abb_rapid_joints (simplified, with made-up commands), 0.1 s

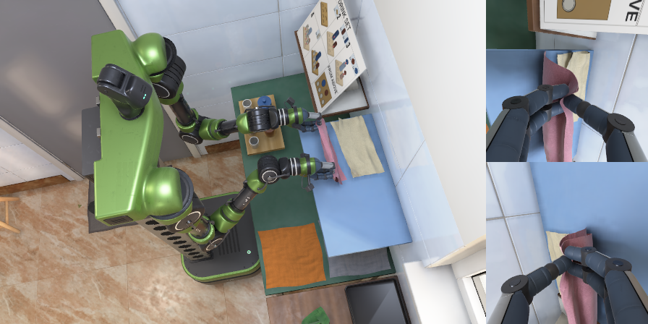R joints -25 -5 133 -40 -49 -150, 562 -109 447, 73 -5 -68, -68 5 -73, 0, tips 0 -3 141, 12 6 144, -12 7 144. L joints -25 -5 133 -33 -47 -155, 563 85 446, 73 -3 -68, 68 -3 73, 0, tips 0 4 141, 12 -6 144, -12 -7 145. Torso joints 758. Base. Camera 350 -612 1825, -6 40 -91, 98 -16 -13
T_ROB_R: MoveAbsJ [-25.0,-4.8,133.5,-39.6,-49.5,-149.8], v10, fine, tool0;
T_ROB_R: g_MoveTo 0.0;
T_ROB_R: Set_thumb [0.0,-2.9,140.9];
T_ROB_R: Set_index [11.5,6.0,144.1];
T_ROB_R: Set_middle [-11.5,6.7,144.3];
T_ROB_L: MoveAbsJ [-25.4,-4.6,133.3,-32.7,-46.9,-155.0], v10, fine, tool0;
T_ROB_L: g_MoveTo 0.0;
T_ROB_L: Set_thumb [0.0,4.1,140.7];
T_ROB_L: Set_index [11.5,-6.1,144.1];
T_ROB_L: Set_middle [-11.5,-6.7,144.5];
Set_torso [758.4];
Set_base [0.0,0.0,0.0];

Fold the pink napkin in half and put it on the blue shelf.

T_ROB_R: MoveAbsJ [-23.1,2.4,132.9,-33.5,-55.3,-156.9], v300, fine, tool0;
T_ROB_R: Set_thumb [0.0,11.5,132.7];
T_ROB_R: Set_index [11.5,-7.9,136.9];
T_ROB_R: Set_middle [-11.5,-7.7,137.3];
T_ROB_L: MoveAbsJ [-23.6,2.2,132.7,-27.3,-52.6,-161.3], v300, fine, tool0;
T_ROB_L: Set_thumb [0.0,-10.4,132.6];
T_ROB_L: Set_index [11.5,7.4,137.4];
T_ROB_L: Set_middle [-11.5,8.3,137.2];
Set_base [0.1,0.0,0.0];
